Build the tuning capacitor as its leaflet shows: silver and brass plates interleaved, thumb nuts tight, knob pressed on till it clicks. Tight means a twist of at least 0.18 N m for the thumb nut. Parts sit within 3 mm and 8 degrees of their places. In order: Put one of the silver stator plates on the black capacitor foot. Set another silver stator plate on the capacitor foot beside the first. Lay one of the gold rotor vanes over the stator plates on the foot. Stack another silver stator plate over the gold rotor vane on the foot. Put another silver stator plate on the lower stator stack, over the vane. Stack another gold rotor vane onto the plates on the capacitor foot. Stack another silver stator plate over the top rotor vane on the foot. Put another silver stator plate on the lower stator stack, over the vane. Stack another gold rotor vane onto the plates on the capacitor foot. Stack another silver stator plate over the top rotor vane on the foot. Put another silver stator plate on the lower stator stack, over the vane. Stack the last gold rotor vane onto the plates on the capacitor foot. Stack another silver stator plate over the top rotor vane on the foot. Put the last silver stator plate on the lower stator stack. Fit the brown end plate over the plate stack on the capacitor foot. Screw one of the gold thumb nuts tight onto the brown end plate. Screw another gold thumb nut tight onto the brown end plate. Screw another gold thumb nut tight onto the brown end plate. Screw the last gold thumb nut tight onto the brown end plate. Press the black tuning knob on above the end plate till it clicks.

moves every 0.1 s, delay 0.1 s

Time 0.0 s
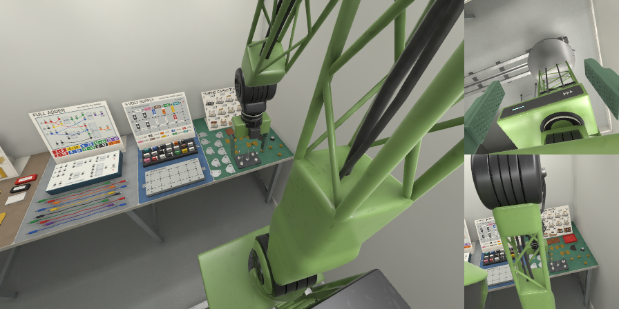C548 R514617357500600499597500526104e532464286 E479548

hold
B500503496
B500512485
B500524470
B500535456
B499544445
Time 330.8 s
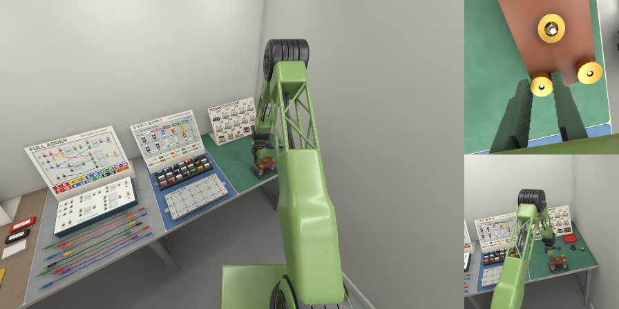C544 R540713452500600500537500407025e542543405 E499544

R501499500500541500500
R500499500500542500500
R500499500500542500500
R500499500500542500500
R501499500501542500500
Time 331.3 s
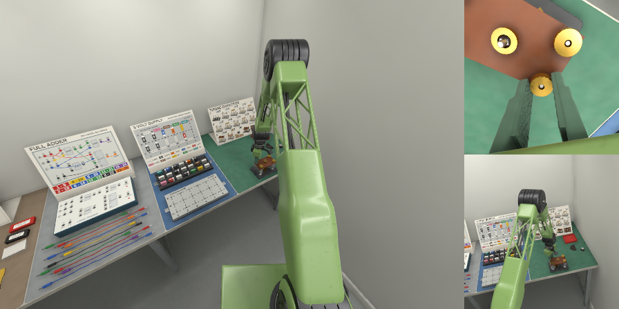C544 R540713452500600500461500408025e542543405 E499544

R500499500501541500500
R500499500500541500500
R500499500500542500500
R500499500500533500500
R500499500500516500500
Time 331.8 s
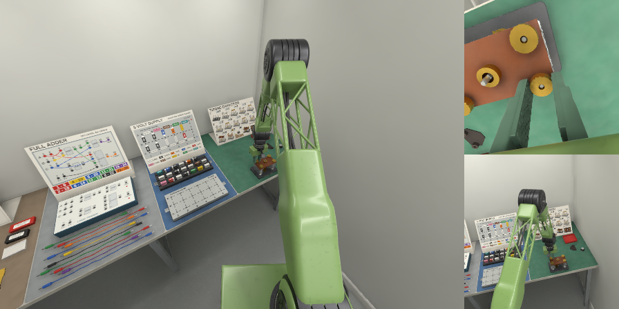C544 R540713452500600500408500461025e542543405 E499544

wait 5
R500498500
hold
hold
R500498500500500500510
R500498500500500500507
hold
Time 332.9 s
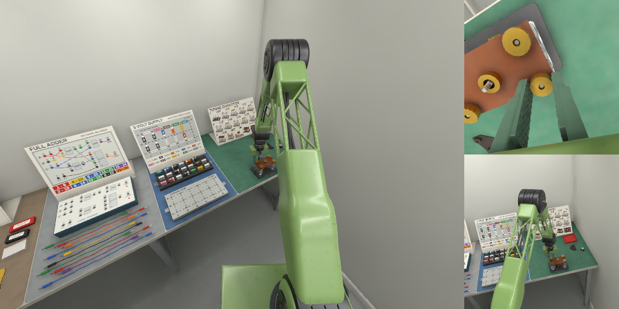C544 R540713452500600500405500468028e542543405 E499544

hold
R500501500500490500500
R500500500500474500500
R500500500500463500500
R500500500500459500500
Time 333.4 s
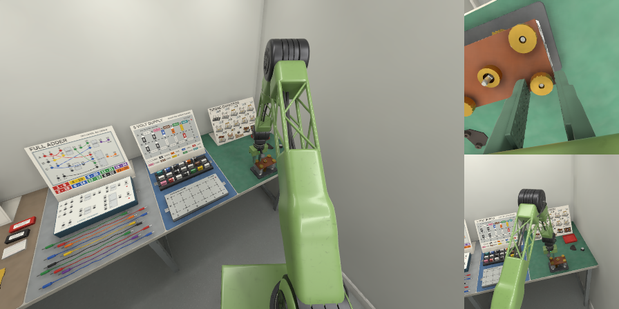C544 R540713452500600500409500458032e542543405 E499544

R500500500500458500500
R500500500500458500500
R500500500500458499500
R500500500500458499500
R500500500500459500500
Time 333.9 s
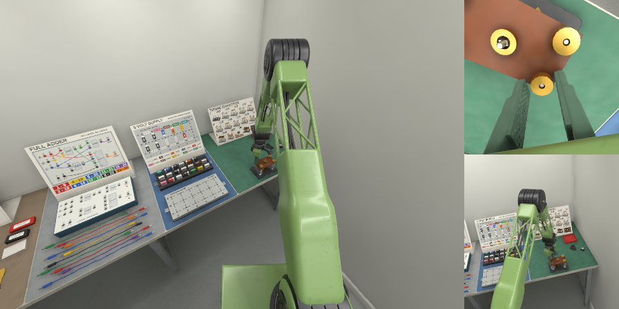C544 R540713452500600500472500404032e542543405 E499544

R500500500500459500500
R500500500500458500500
R500500500499458500500
R501500500499459500500
R500500500500459500500
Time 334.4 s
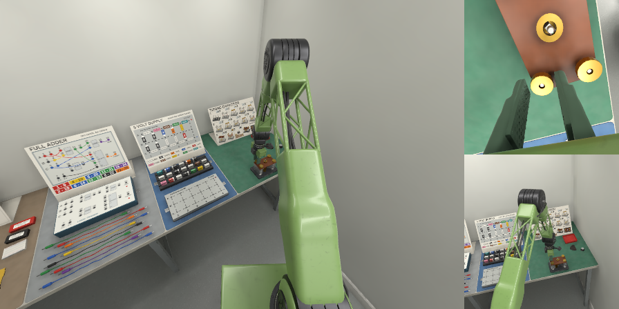C544 R540713452500600500548500412032e542543405 E499544

R500500500500458500500
R500500500500458500500
R500500500500459500500
R500500500500459500500
R500500500500458500500
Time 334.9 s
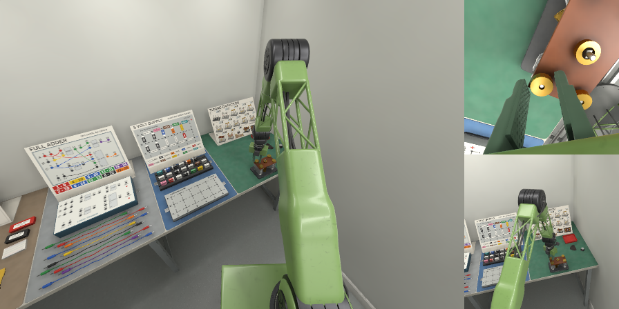C544 R541713452500600500594500465032e542543405 E499544

R500500500500458500500
R500500500500459500500
R500500500500459500500
R500500500500458499500
R500500500500458499500
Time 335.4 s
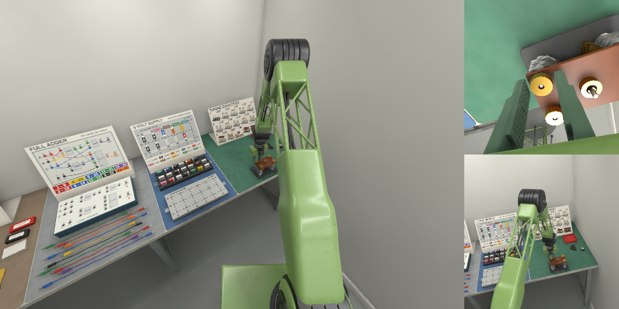C544 R541713452500600500588500548032e542543405 E499544

R500500500500459500500
R500500500500459500500
R500500500500458500500
R500500500500458500500
R500500500500459500500
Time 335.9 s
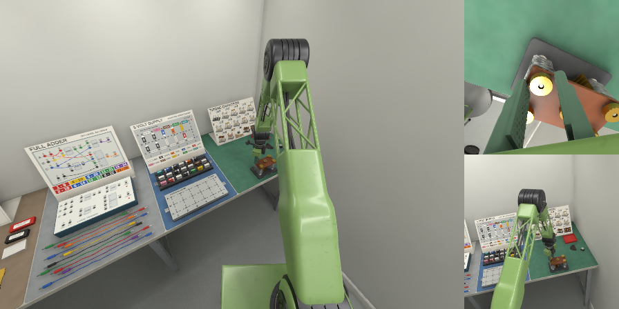C544 R540713452500600500528500596032e542543405 E499544

R500500500500459500500
R500500500500458500500
R500500500500458500500
R500500500500468500500
R500500500500485500500
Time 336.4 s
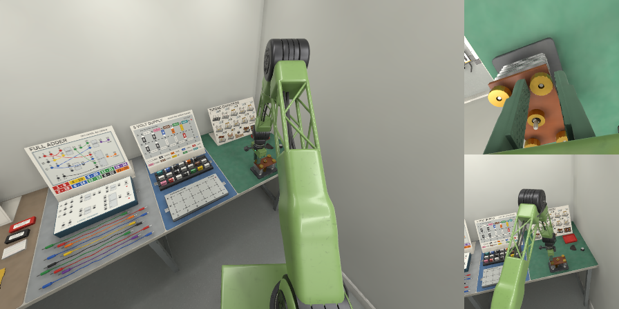C544 R540713452500600500452500588032e542543405 E499544

hold
hold
R500500500500500500488
hold
hold
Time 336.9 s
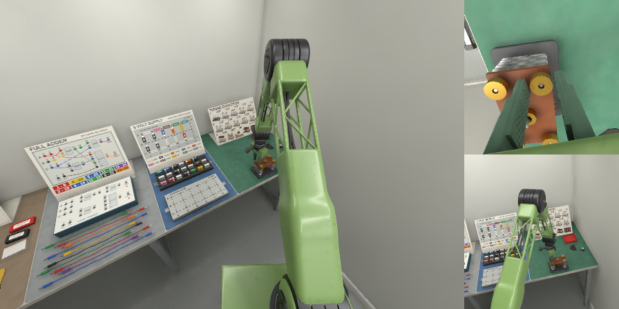C544 R541713452500600500440500580031e542543405 E499544

hold
hold
R500500500500500500493
R500500500500503500504
R500500500500517500500
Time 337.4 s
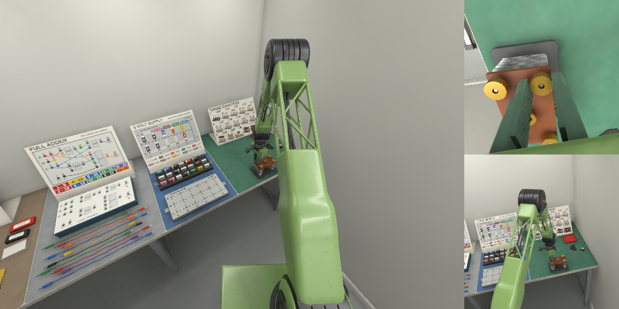C544 R541713452500600500440500580025e542543405 E499544

R500500500500532500500
R500500500500539500500
R500500500500540500500
R500500500500540500500
R500500500500540500500
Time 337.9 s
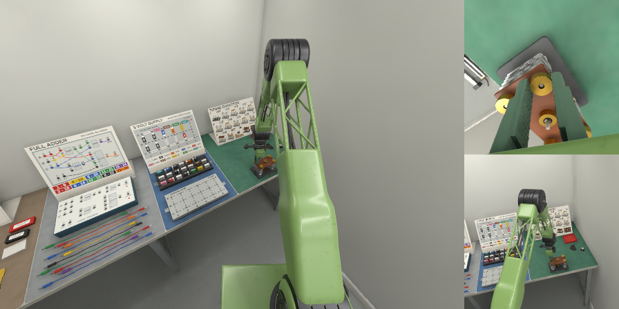C544 R541713452500600500491500600024e542543405 E499544

R500500500500540500500
R500500500500540500500
R500500500500540500500
R500500501500540500500
R500500501500540500500
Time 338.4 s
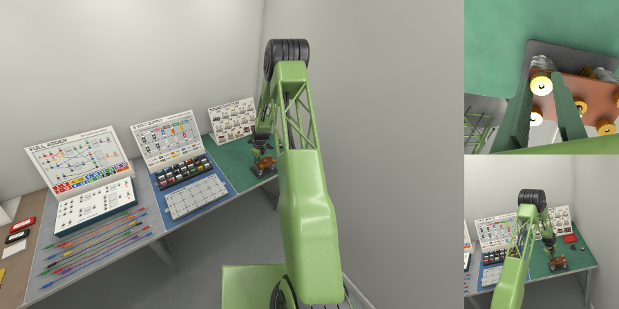C544 R541713452500600500562500579024e542543405 E499544

R500500501500540500500
R500500501501540500500
R500500501501540500500
R500500501500541500500
R500500501500541500500
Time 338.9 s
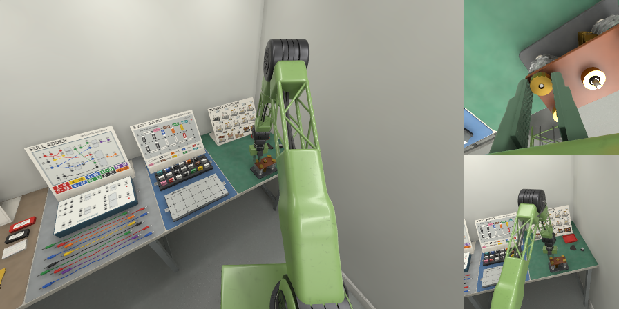C544 R541713452500600500599500515024e542543405 E499544

R500500501501540500500
R500500501501540500500
R500500501500540500500
R500500501500540500500
R500500501501540500500
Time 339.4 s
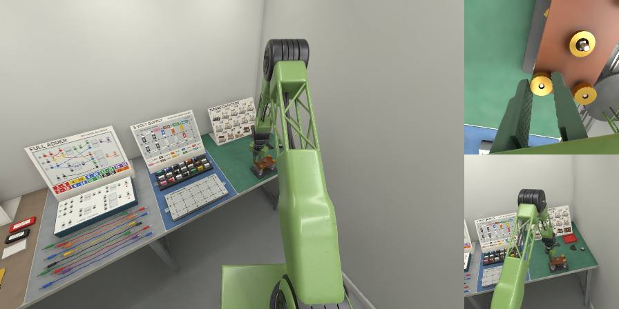C544 R540713452500600500582499442024e542543405 E499544

R500500501501540500500
R500500501500540500500
R500500501500538501500
R500500501501535500500
R501500501501534500500
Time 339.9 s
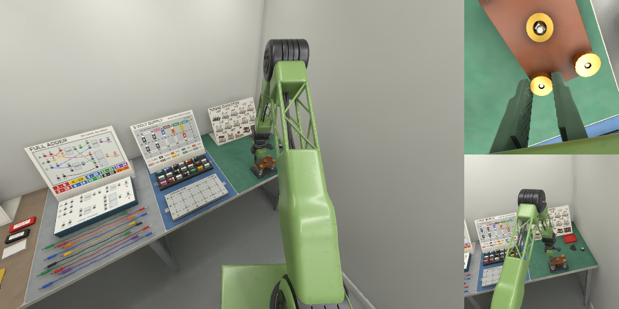C544 R540713452500600499522499402024e542543405 E499544

R500500500500534500500
R500500500500534500500
R500500500500534500500
R500500501501534500500
R500500500500532500500
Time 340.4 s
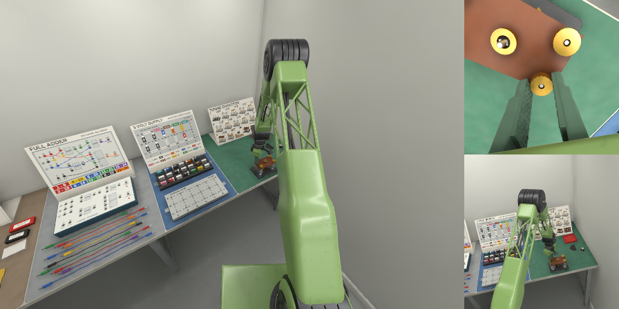C544 R541713452500600500460500408025e542543405 E499544

R500500500500521500500
R500500500500509500500
hold
hold
R500500500500501500510
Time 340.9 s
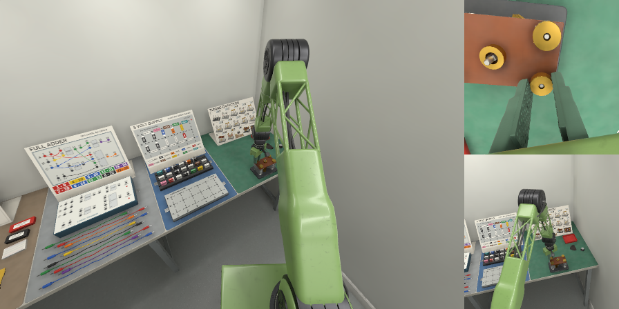C544 R540713452500600500435500424025e542543405 E499544

R500500500500501500509
hold
hold
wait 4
R500501500
hold
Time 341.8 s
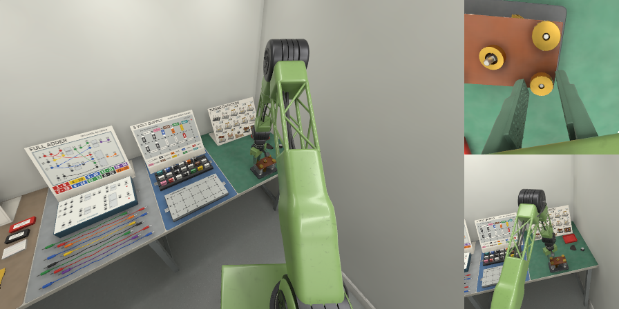C544 R540713452500600500434500425034e542543405 E499544

hold
hold
R501492500
R501482501500500500506
R505472505500498500500
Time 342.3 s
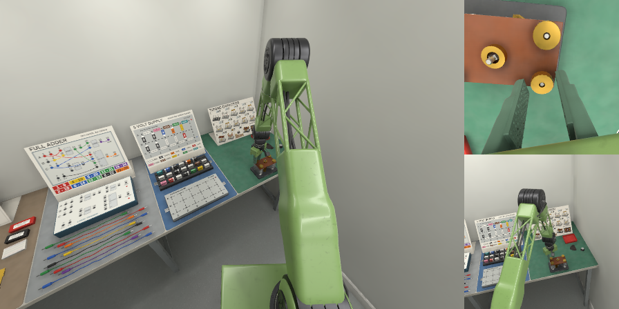C544 R541712451500600500434500425034e542543405 E499544

R511469513501495500500
R523478526501488499500
R534489537500480498500
R540502545500472498500
R542510546501468498500
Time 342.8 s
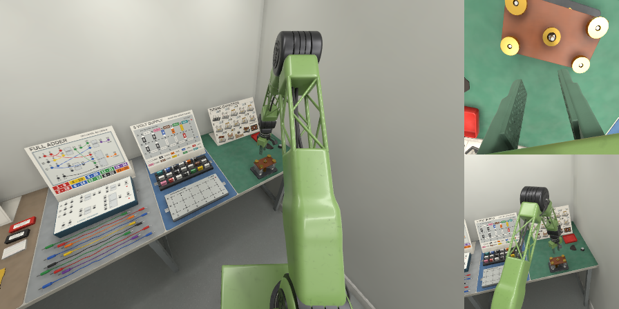C544 R552700465502600501453501412040e549538401 E499544

R542516546501467497500
R541519547501466497500
R540521546500466497500
R540523545500467496500
R540525544500468496500
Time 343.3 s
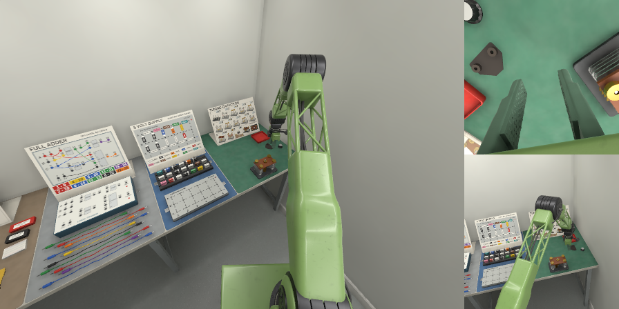C544 R572708488505600503508502400040e562555412 E499544

R539526543500469496500
R536526541500476497500
R531525536501485498500
R523520526501492499500
R515513516
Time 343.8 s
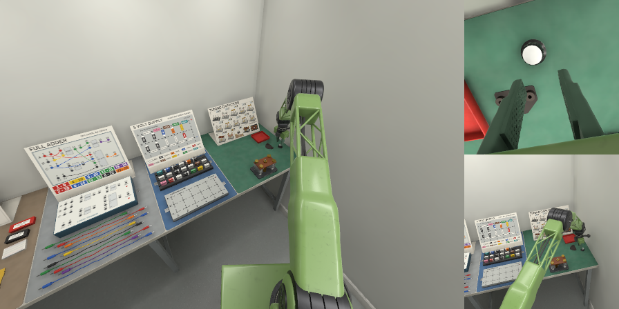C544 R593722511508600505555500416040e573580422 E499544

R506507508
hold
hold
hold
R500507501
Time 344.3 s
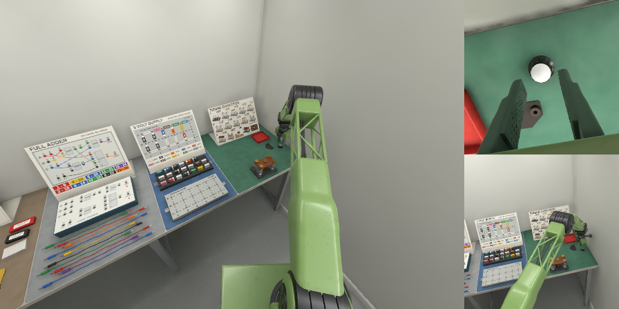C544 R596725514508600505556500417040e576587424 E499544

R501512502
R502517502
R501516501
R500512500
R500507500
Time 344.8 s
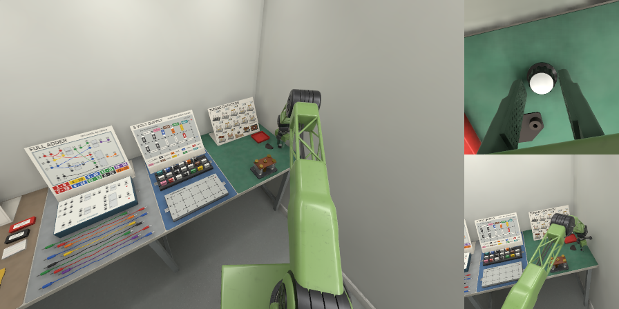C544 R596731515508600505556500417040e576592425 E499544

hold
R500501500
R500500500500500500480
hold
hold
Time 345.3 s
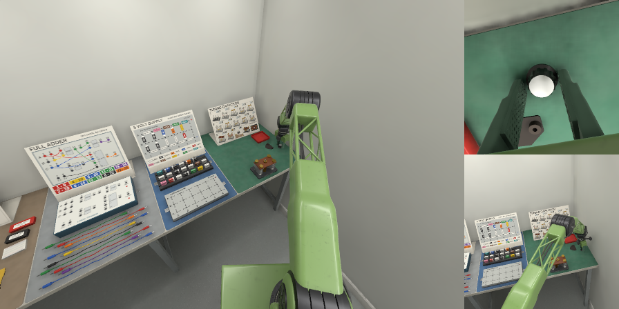C544 R596733515508599506556500417036e576593425 E499544

hold
hold
hold
hold
hold
R500492500
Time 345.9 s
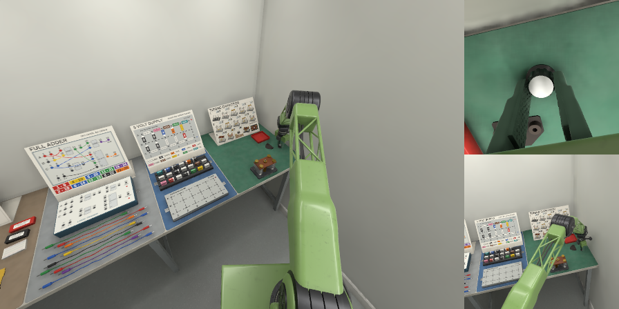C544 R596733515508600506556500417028e576593425 E499544

R498482498
R491470488
R484464476
R476463464
R471468457
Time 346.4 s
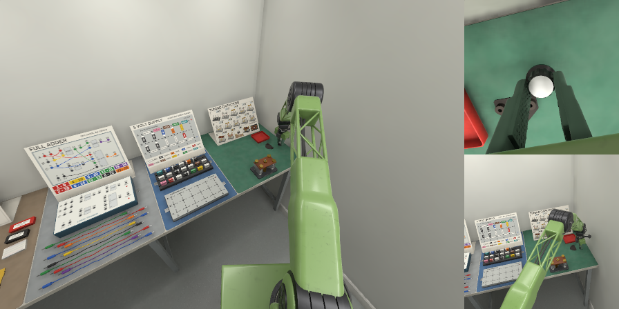C544 R594724511508599506556500417028e574580421 E499544

R468474452
R467477450
R466481449
R466484449
R465487448
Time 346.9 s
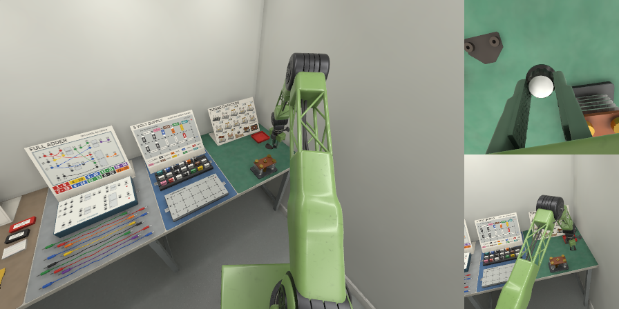C544 R576707484509599506556501417028e563552410 E499544

R465489448
R467494451
R471499456
R479505469
R487507482
